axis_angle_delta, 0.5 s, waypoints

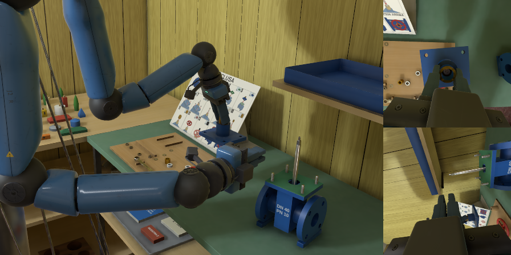R 521 -15 1071, 68 73 0, 0 0 -100, 7. L 464 390 1011, 30 14 -94, 42 -91 -1, 29. Base. Camera 373 -939 1497, 0 93 -37, 100 1 2

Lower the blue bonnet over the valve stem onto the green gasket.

right position: -0.1 -0.1 0.0; rotation: 0.63 -0.76 0.17 0.1; gripper: 0.9
left position: 9.2 -14.0 9.9; rotation: -0.01 -0.61 0.79 5.1; gripper: 1.9
base: 0.0 0.0 0.0
